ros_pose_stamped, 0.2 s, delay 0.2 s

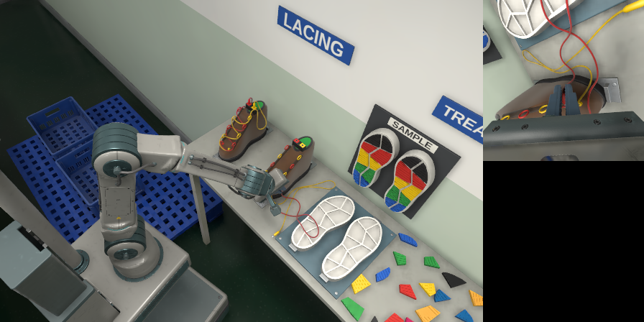R 470 -278 84, 59 -14 -79, -70 41 -59, 6. Camera -97 -545 1034, 49 36 -79, 59 -80 0
pose: {position: {x: 0.4703, y: -0.2782, z: 0.0845}, orientation: {x: -0.495, y: 0.807, z: -0.224, w: 0.229}}
gripper: {position: 0.0056}

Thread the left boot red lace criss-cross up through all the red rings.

pose: {position: {x: 0.4733, y: -0.2705, z: 0.0850}, orientation: {x: -0.495, y: 0.807, z: -0.224, w: 0.230}}
gripper: {position: 0.0000}
